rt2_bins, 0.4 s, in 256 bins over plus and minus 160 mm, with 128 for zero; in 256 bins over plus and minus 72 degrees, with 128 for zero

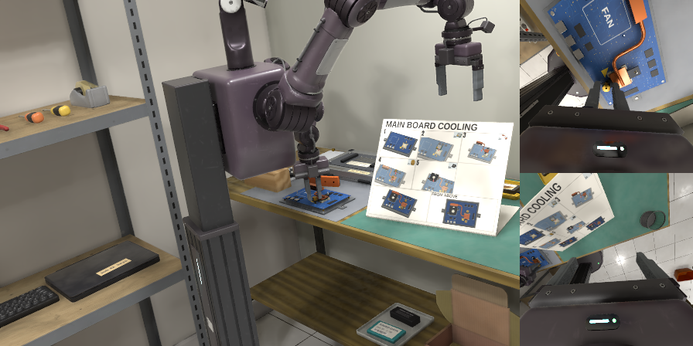R 471 -350 390, 0 0 -100, 0 -100 0, 110. L 280 121 43, 0 0 -100, 95 -30 0, 22. Base. Camera -500 -1446 717, 34 89 -31, 90 -40 -15

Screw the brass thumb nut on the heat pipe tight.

0 128 128 128 128 128 128 0 128 128 128 128 128 175 230 128 128 128
